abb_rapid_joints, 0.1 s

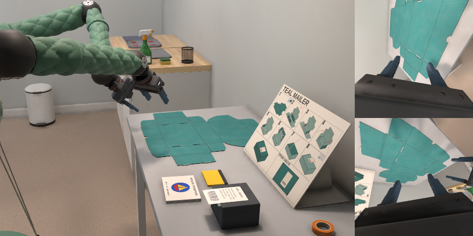R joints 123 57 -127 116 -85 38 11, 784 -235 217, 44 44 -79, -71 71 0, 70. L joints 106 25 -115 120 41 -77 19, 754 -26 137, 77 0 -64, -64 0 -77, 70. Torso joints 598. Base. Camera 534 -1684 700, 21 91 -36, 98 -22 0
T_ROB_R: MoveAbsJ [123.1,56.9,-126.6,115.6,-84.7,37.6,10.6], vmax, fine, tool0;
T_ROB_R: g_MoveTo 70.0;
T_ROB_L: MoveAbsJ [105.7,24.6,-115.3,120.2,41.1,-77.0,19.2], vmax, fine, tool0;
T_ROB_L: g_MoveTo 70.0;
Set_torso [598.1];
Set_base [0.0,0.0,0.0];

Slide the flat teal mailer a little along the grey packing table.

T_ROB_R: MoveAbsJ [118.9,55.6,-123.3,113.8,-86.8,37.9,11.7], vmax, fine, tool0;
T_ROB_L: MoveAbsJ [104.8,24.0,-115.8,121.3,39.2,-78.3,21.2], vmax, fine, tool0;
T_ROB_L: g_MoveTo 65.0;
Set_base [-0.1,0.1,0.0];
